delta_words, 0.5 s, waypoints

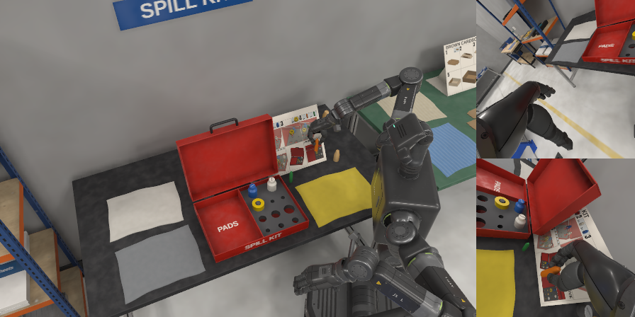R 303 1269 1336, 3 100 -1, -96 4 26, 9, tips 16 33 125, 24 57 125, 7 57 126, -10 43 56, -22 42 51. L 184 1147 563, 0 100 0, 98 0 -19, 96, tips 15 12 123, 21 -106 124, 4 -106 125, -13 -107 122, -28 -104 102. Base. Camera 1484, -4 71 70, 100 5 0

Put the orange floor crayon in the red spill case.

R left 131 down 39 near 144 ccw 3 close 9t499512496i499497498m499491495r500500500l500500500 L right 0 tipaway 0 B500500500
